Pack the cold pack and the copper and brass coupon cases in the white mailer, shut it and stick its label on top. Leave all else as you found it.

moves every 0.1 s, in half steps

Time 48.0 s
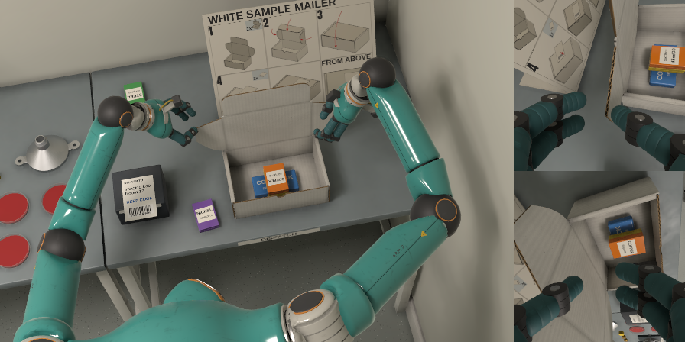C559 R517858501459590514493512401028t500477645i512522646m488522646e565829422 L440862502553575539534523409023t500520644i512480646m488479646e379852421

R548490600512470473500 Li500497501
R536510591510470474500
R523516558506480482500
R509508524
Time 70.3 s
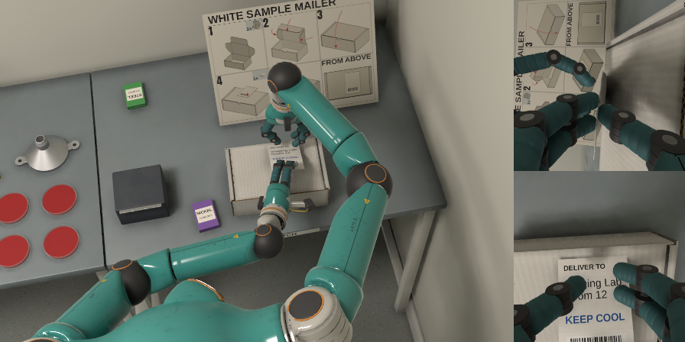C559 R493885505500600502599500512024t500479646i512520646m488520647e535832442 L495885482519532593504594466000t500506645i512492646m488491647e412868409

R488540484 L501530489
R494532489 L501518494
R499522496
R500516497
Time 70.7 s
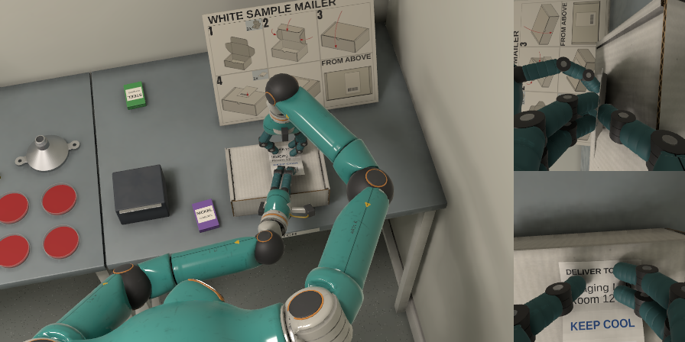C559 R492891503500600502599500512024t500479646i512520646m488520647e536836441 L495888481519532593504594466000t500506645i512492646m488491647e412870407

R499516498
R500516497
Rt500499500
hold
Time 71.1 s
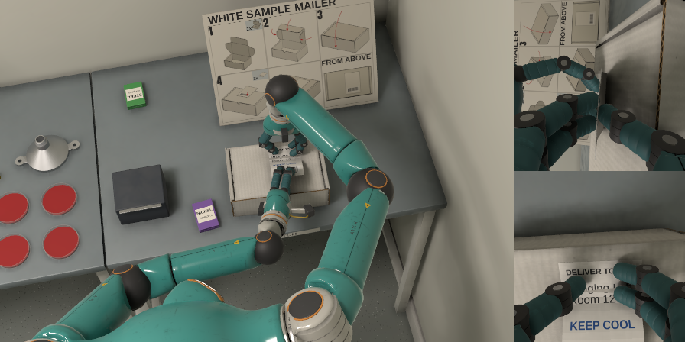C559 R492891503500600503599500512024t500479645i512520646m488520646e536836441 L495889481519532593504594466000t500506645i512492646m488491647e412870407

Ri500500501
hold
hold
L502498503
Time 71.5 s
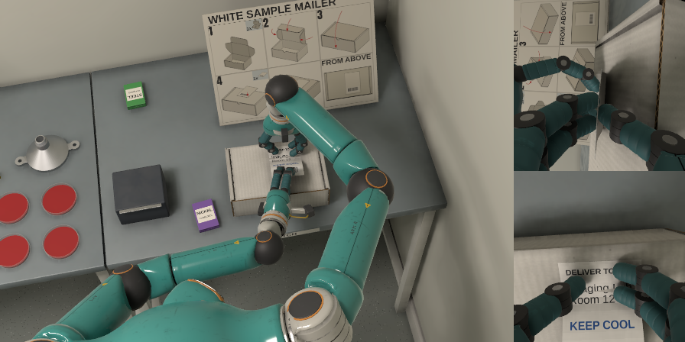C559 R492891503500600503599500512024t500479645i512520646m488520646e536836441 L495889481519533593504594466000t500506645i512492646m488491647e412870407

hold
hold
R499514498 L502496503t500497499i500502500
Lt500499500i500501500m500501500
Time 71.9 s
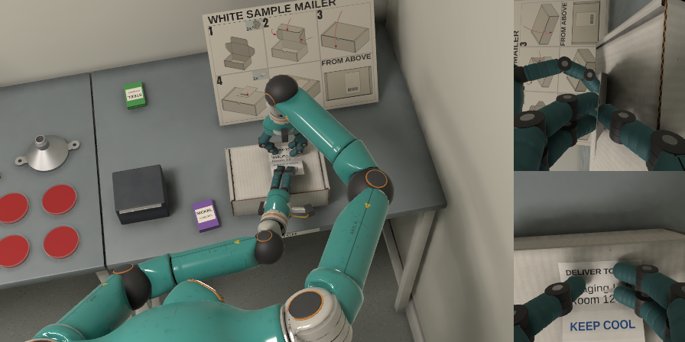C559 R492891503500600503599500512024t500479645i512520646m488520647e536836441 L495888481519532593504594466000t500506645i512492646m488491647e412870407

Lt500501500i500499500m500499500
Rt500499501i500500502 L500498503t500502500i500498500m500498500
L500496503t500504500i500496500m500496500
Lt500505500i500495500m500495500
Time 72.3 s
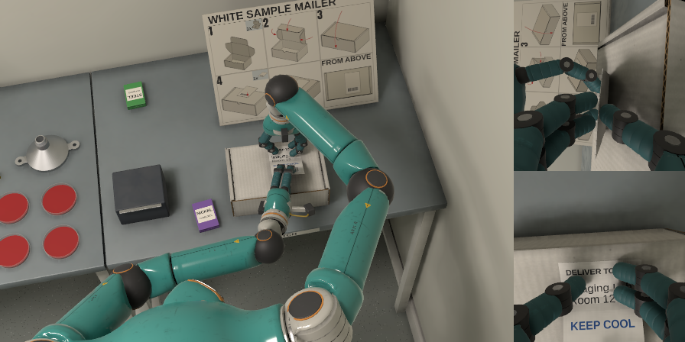C559 R492891503500600503599500512024t500479646i512520647m488520647e536836441 L495888481519532593504594466003t500509646i512489646m488489647e412870407

Ri500501501 L500498503t500515500i500488500m500488500
Rt500498501 Lt500516500i500491500m500491500
L500498503t500515499i500493500
Lt500510499e499494506
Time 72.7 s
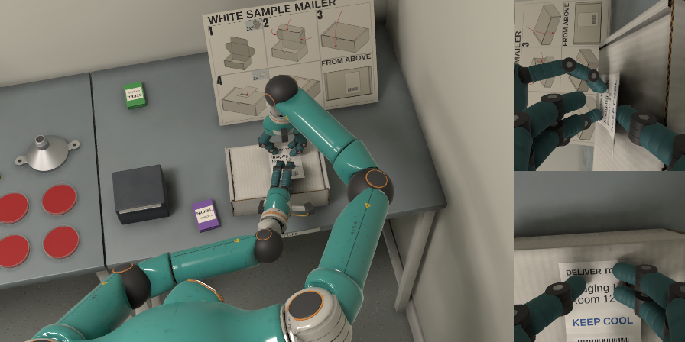C559 R492891503500600503599500512024t500479646i512520647m488520647e536836441 L495887481519532593504594466027t500524645i512480646m488479647e412870408

Rt500498500 L500502500
Rm500500499 L502504496
L502504493t500503501
L503504490t500501501
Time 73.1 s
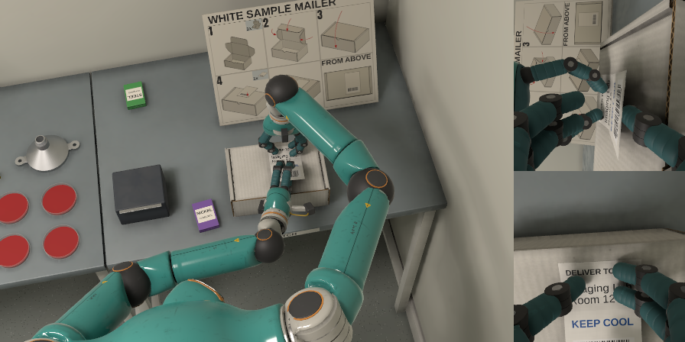C559 R492891503500600503599500512024t500479645i512520646m488520646e536836441 L495887481519532593504594466031t500527645i512479646m488479647e412869408

L501504489t500500501
Ri500502502m500500501 L503504488t500499500
L503504488t500498500
Rt500498501 L504502486t500498500
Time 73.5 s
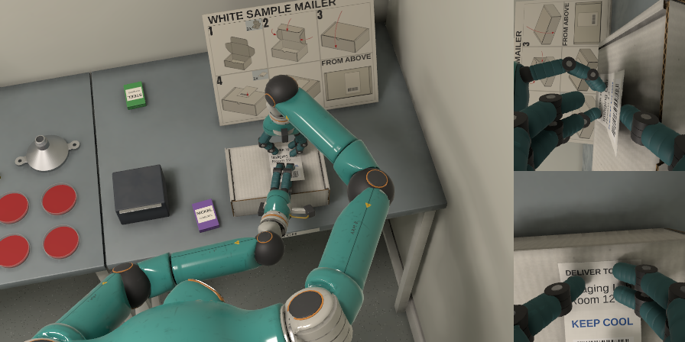C559 R492891503500600503599500511024t500479645i512519646m488520647e537836441 L495887480519532593504594467029t500526646i512479646m488479647e412870408

Lt500497499
R500514500 Lt500497499
Lt500497499
Lt500496498
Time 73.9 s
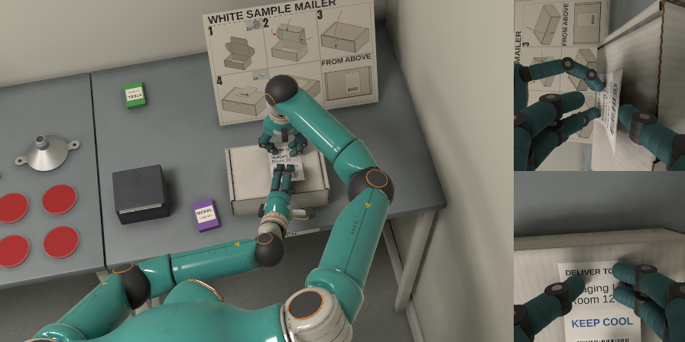C559 R492891503500600503599500512024t500479645i512519647m488520647e537836441 L495887479519532593504594467029t500525646i512479646m488479647e412870407

Rt500499501i500503502
L504500492t500496498
L504500489t500496498
L504498486
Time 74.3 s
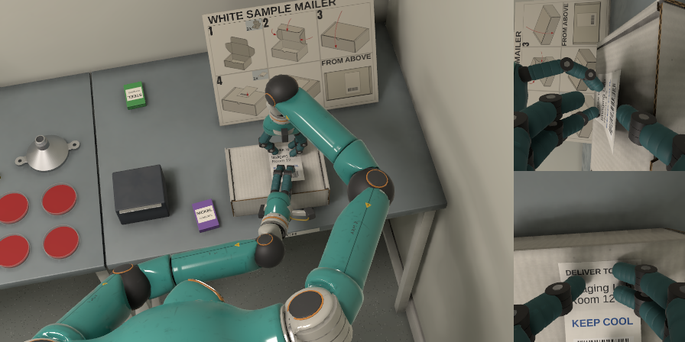C559 R492891503500600503599500512024t500479646i512519647m488520647e537836441 L495887478519532593504594467026t500523645i512479646m488479647e412870407

Ri500504501 L505498483t500496499
Rm500500499 L501502492t500500501
L500504497
L500502497t500502501
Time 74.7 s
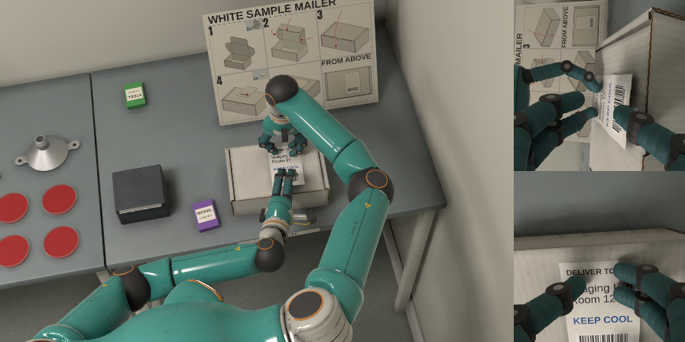C559 R492891503499600503599500512023t500480646i512520646m488520646e536836441 L496887476519532593504594466025t500521645i512479646m488479647e412871407

hold
Rm500500501
L500502503
hold
Rt500497501
L500504503
Rt500497500i500503502
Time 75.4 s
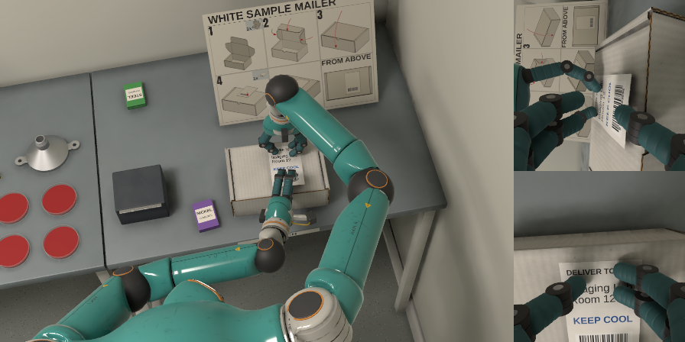C559 R492891503499600503599500512024t500479646i512520646m488520647e536836441 L496887476519532593504594466026t500522646i512479646m488479647e412871406

hold
hold
Rm500501500
hold
Ri500504502 L501502492
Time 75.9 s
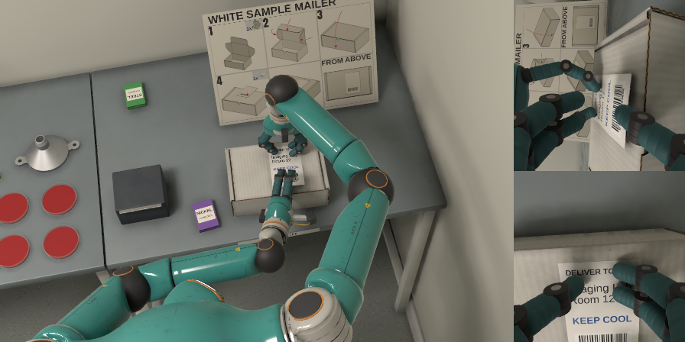C559 R492891503500600503599500511025t500478645i512519646m488519646e536836441 L496887476519532593504594466026t500522646i512479646m488479647e411871406

Rt500499501 L504500476
R500508497m500501500 L491496469500492500500t500508500i500492500m500492500
R501496494 L465494474500478500500t500512500i500488500m500488500e501510492
R503490472i500504502 L443492486500468500500e501508492
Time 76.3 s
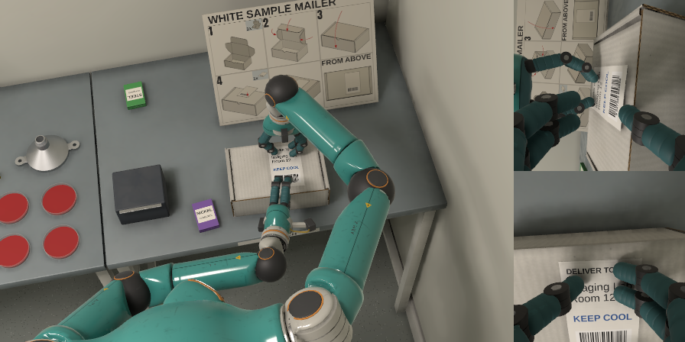C559 R492891503500600502599500512026t500477646i512521647m488520647e537836441 L492887470512532594506594467038t500528646i512473647m488473647e411873405

R509492440t500501500 L434492493500464500500e503508490
R511502433i500499499 L431492496502462499500e505506491
R506518459499500498500t500502499i500497498 L432494498500460500500e507504492
R502512486 L446496499500468500500e506502495
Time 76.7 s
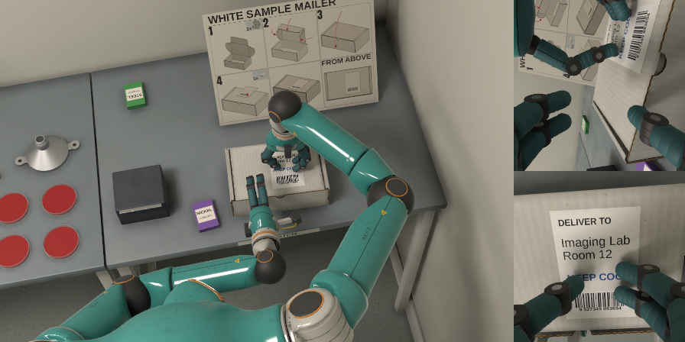C559 R493891492500600503599500512026t500478646i512522647m488520647e546837436 L477884469486532594515594470050t500534646i512467647m488467647e412875403

R501498494 L473500501
R502488483 L494502499500496500500
R505492461
R505506458
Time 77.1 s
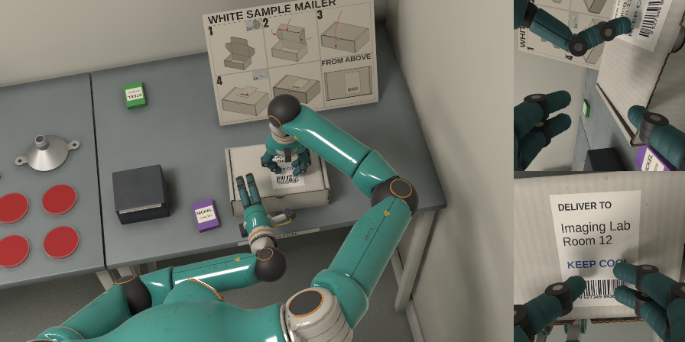C559 R494889487500600502599500512024t500479645i512520646m488520647e549836434 L473884470480532593518594472050t500534646i512467647m488467647e412875403

R503518475
R501518492
hold
R500504500
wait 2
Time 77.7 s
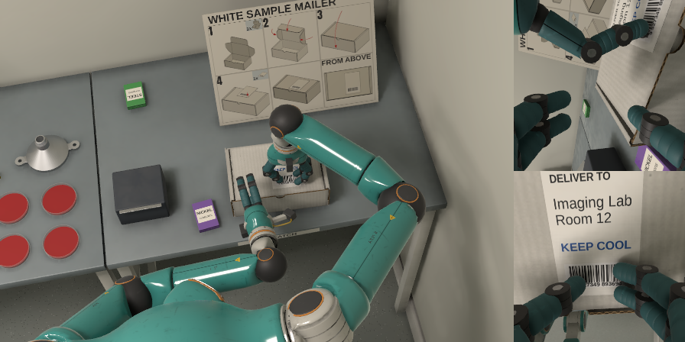C559 R494892484500600502599500512024t500479645i512520646m488520646e551837433 L473884469480532593518594472050t500534646i512467647m488467647e412875403

R501474504t500490500i500510501m500509500 L501480502
R506446508t500483500i500517500m500513500 L500458500
R526432520t500487500i500513500 L500448500
R548440529t500495500i500506500 L500452500
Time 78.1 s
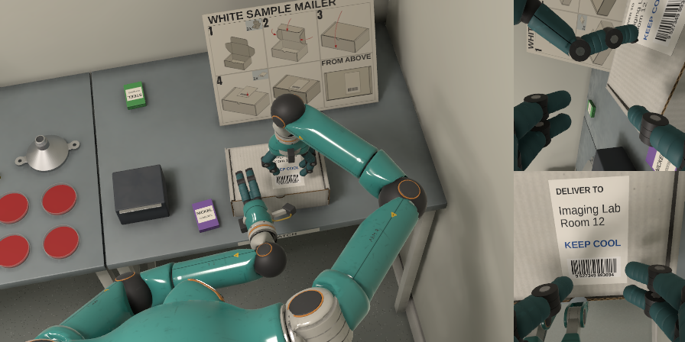C559 R496883486500600502599500512049t500466645i512533647m488531647e552832433 L473877470480532593518594471050t500534646i512467647m488467647e413873404

R561444536 L500452500
R561450536 L500456500
R537470522i500499500 L500472500e503486510
Le501492507
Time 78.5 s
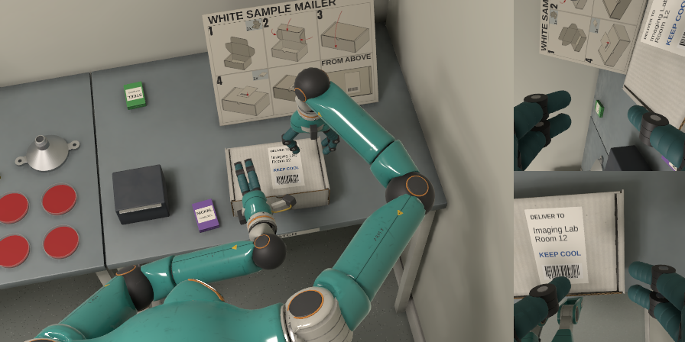C559 R508873492500600502599500511051t500466645i512534647m488533647e554826433 L474868470480532593518594471050t500534646i512467647m488467647e414870407

R500502500
R500502500
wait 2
L499500498
hold
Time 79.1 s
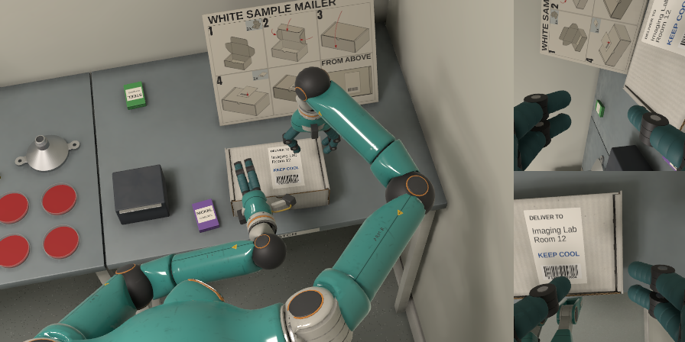C559 R508872493500600502599500511050t500466645i512533647m488533647e554826433 L473868470480532593518594472050t500534646i512467647m488467647e414870407

L502500499
hold
hold
hold
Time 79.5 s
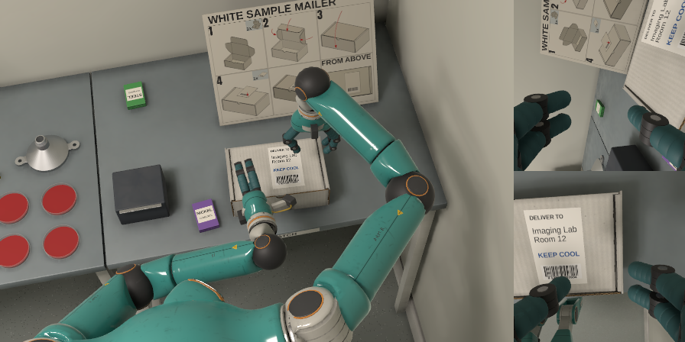C559 R508872493500600502599500511050t500466645i512533647m488533647e554826433 L474868469480532593518594472050t500534646i512467647m488467647e414870407

hold
hold
hold
hold
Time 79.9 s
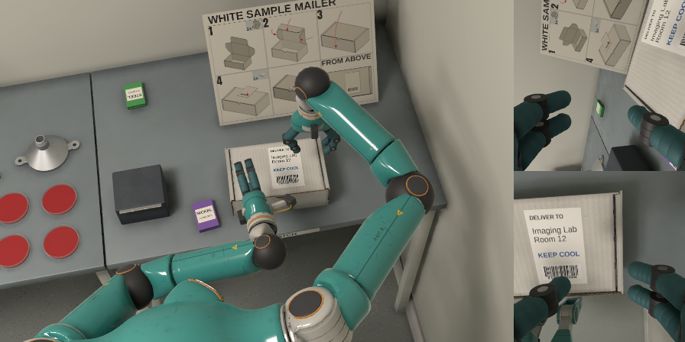C559 R508872493500600502599500511050t500466645i512533647m488533647e554826433 L474868469480532593518594472050t500534646i512467647m488467647e414870407

hold
hold
hold
hold
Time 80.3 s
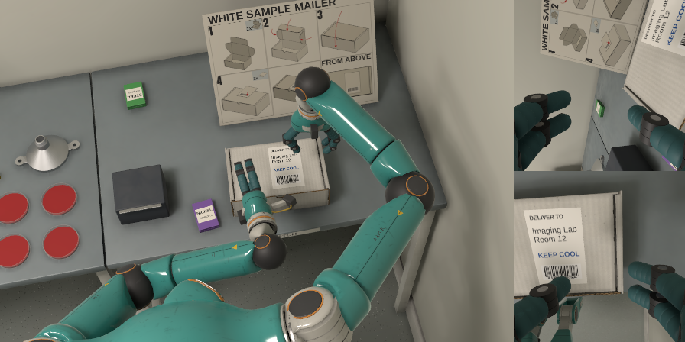C559 R508872493500600502599500511050t500466645i512533647m488533647e554826433 L474868469480532593518594472050t500534646i512467647m488467647e414870407

done
